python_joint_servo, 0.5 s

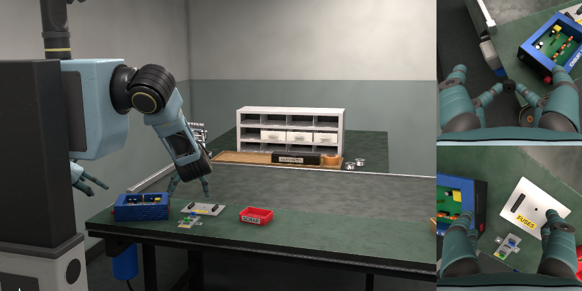R joints 32 9 -26 75 28 -95 83, 532 -127 76, 4 15 -99, 51 -85 -10, 112, tips 19 -66 131, 19 67 131, -19 66 131, -19 -66 131. L joints -18 53 -22 128 18 -42 115, 420 194 100, 64 -30 -71, -43 -90 0, 112, tips 19 75 127, 19 -75 127, -19 -18 130, -19 18 130. Torso joints 742. Base. Camera -917 -730 591, 92 31 -22, 31 -95 -2
right.servo_j([0.557, 0.158, -0.453, 1.305, 0.486, -1.652, 1.441])
right.gripper.move(0.112)
right.move_thumb(0.019, -0.066, 0.131)
right.move_index(0.019, 0.067, 0.131)
right.move_middle(-0.019, 0.066, 0.131)
right.move_ring(-0.019, -0.066, 0.131)
left.servo_j([-0.309, 0.922, -0.384, 2.226, 0.322, -0.730, 2.013])
left.gripper.move(0.112)
left.move_thumb(0.019, 0.075, 0.127)
left.move_index(0.019, -0.075, 0.127)
left.move_middle(-0.019, -0.018, 0.130)
left.move_ring(-0.019, 0.018, 0.130)
torso.move(0.742)
base.move(0.000, 0.000, 0.000)

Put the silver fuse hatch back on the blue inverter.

right.servo_j([0.677, 0.104, -0.416, 1.048, 0.341, -1.645, 1.849])
right.move_index(0.019, 0.066, 0.131)
right.move_ring(-0.019, -0.066, 0.132)
left.servo_j([-0.310, 0.923, -0.383, 2.228, 0.323, -0.730, 2.014])
left.move_middle(-0.019, -0.001, 0.123)
left.move_ring(-0.019, 0.001, 0.123)
